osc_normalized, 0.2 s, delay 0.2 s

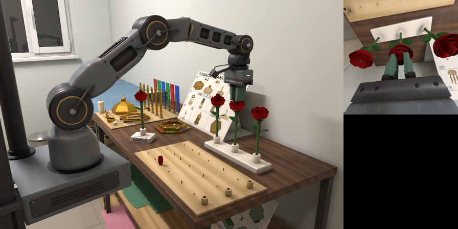R 638 -110 244, 0 0 -100, 12 99 0, 16. Base. Camera -167 -760 476, 58 76 -28, 79 -61 -2

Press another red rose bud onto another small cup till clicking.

[0.000, 0.000, -0.018, 0.000, 0.000, 0.000, 0.40, 0.000, 0.000, 0.000]
